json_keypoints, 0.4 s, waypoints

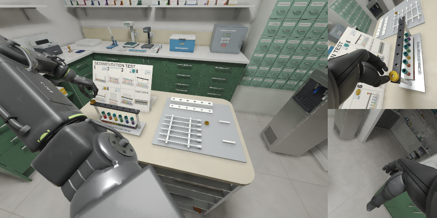R 415 -339 1117, 0 0 -100, 88 -48 1, 81, tips 13 -10 103, 18 89 104, 3 90 105, -11 90 102, -24 88 86. L 103 711 1044, 0 0 -100, -98 21 0, 9, tips 13 -29 104, 20 -50 105, 5 -50 105, -8 -34 55, -18 -33 50. Base. Head 54 41. Camera 101 69 1401, 45 61 -66, 80 -59 0
{"right": {"points": [414.3, -338.8, 1236.8, 370.7, -315.0, 1116.6, 458.9, -363.3, 1117.1], "thumb": [12.6, -10.4, 103.3], "index": [17.7, 89.0, 104.3], "middle": [3.3, 89.6, 105.3], "ring": [-10.5, 89.9, 102.2], "little": [-23.6, 87.9, 85.7]}, "left": {"points": [103.3, 710.3, 1164.1, 88.8, 713.6, 1044.1, 117.0, 707.4, 1044.0], "thumb": [12.7, -28.6, 104.4], "index": [20.1, -50.0, 105.3], "middle": [5.3, -49.9, 105.2], "ring": [-8.4, -33.9, 55.1], "little": [-17.9, -32.9, 49.7]}, "base": [0.0, 0.0, 0.000], "head": [0.934, 0.713]}

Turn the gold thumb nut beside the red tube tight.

{"right": {"points": [414.3, -338.9, 1236.7, 370.8, -315.1, 1116.4, 459.0, -363.5, 1117.0], "ring": [-10.6, 89.9, 102.2]}, "left": {"points": [103.5, 710.5, 1163.9, 77.6, 716.3, 1044.0, 128.3, 705.1, 1043.8], "thumb": [12.6, -16.7, 104.5], "index": [20.1, -62.1, 105.3], "middle": [5.3, -62.2, 105.1], "ring": [-8.4, -33.9, 55.2], "little": [-18.1, -33.2, 49.2]}}
